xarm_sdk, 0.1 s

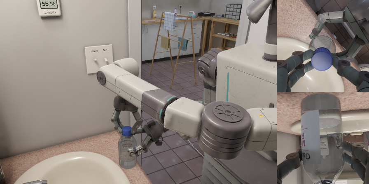R 474 -224 91, 94 -3 -34, 3 100 1, 63, tips 0 -40 145, 12 40 146, -12 40 146. L 478 -221 169, 0 0 -100, -73 68 0, 28, tips 0 23 145, 12 -23 146, -12 -21 146. Camera 732 448 649, -37 -83 -41, -91 41 0
right.set_servo_cartesian([473.9, -223.5, 91.1, 179.0, 70.0, 177.1])
right.set_gripper_position(423)
right.move_thumb(0.0, -39.9, 145.2)
right.move_index(11.5, 40.0, 146.3)
right.move_middle(-11.5, 39.9, 146.1)
left.set_servo_cartesian([478.2, -221.3, 168.9, -180.0, -0.3, -133.0])
left.set_gripper_position(188)
left.move_thumb(0.0, 22.7, 145.0)
left.move_index(11.5, -23.2, 146.5)
left.move_middle(-11.5, -21.4, 146.2)

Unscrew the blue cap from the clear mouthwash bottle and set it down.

right.set_servo_cartesian([474.1, -223.5, 88.8, 179.1, 69.8, 177.2])
right.set_gripper_position(322)
right.move_thumb(0.0, -8.5, 136.5)
right.move_index(11.5, 14.0, 141.4)
right.move_middle(-11.5, 13.9, 141.1)
left.set_servo_cartesian([478.3, -220.9, 170.9, -180.1, -0.3, -124.9])
left.set_gripper_position(87)
left.move_thumb(0.0, -4.4, 132.5)
left.move_index(11.5, 0.3, 138.0)
left.move_middle(-11.5, -0.1, 138.6)
